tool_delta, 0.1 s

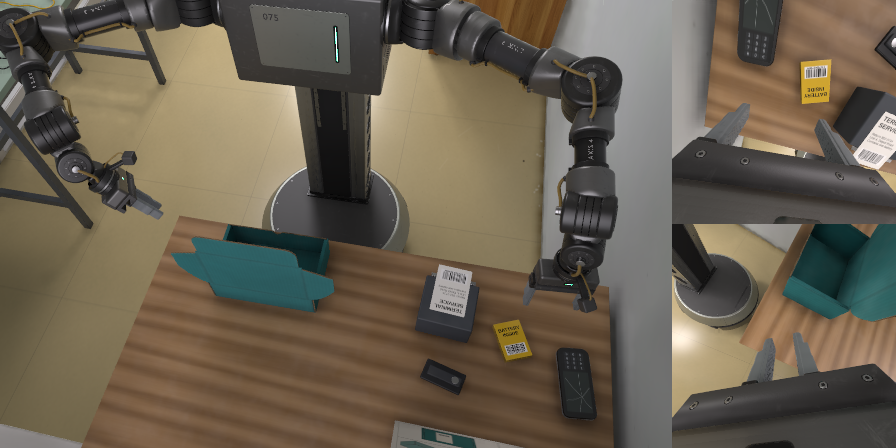R -474 1091 721, 60 80 -8, 36 -35 -86, 26. L 399 1117 482, -2 99 -10, -99 -1 12, 92. Base. Camera 1239, -4 85 52, 100 5 0

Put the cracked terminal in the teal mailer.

R499500500500500500500 L505446507501494498500 B500500500
